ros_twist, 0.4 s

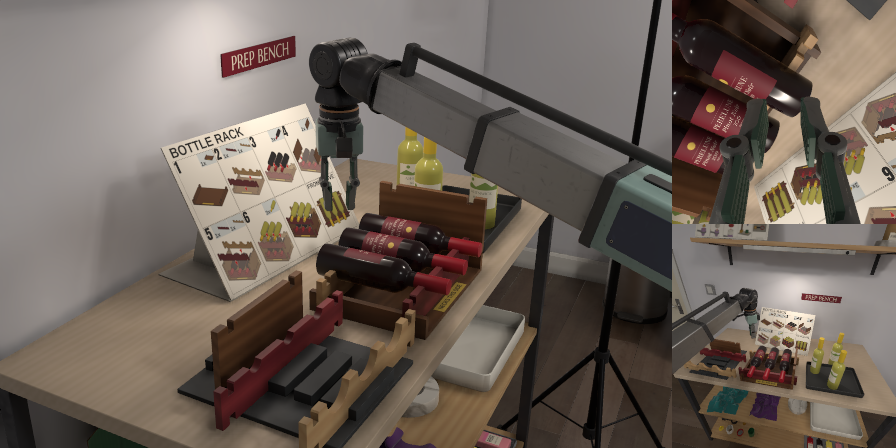R 784 -211 209, 1 -2 -100, 82 57 -1, 24. Camera 244 817 642, 43 -82 -38, -88 -47 0

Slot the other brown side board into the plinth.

twist: {linear: {x: 0.022, y: 0.193, z: -0.009}, angular: {x: 0.02, y: -0.01, z: -0.68}}
gripper: {position: 0.024}
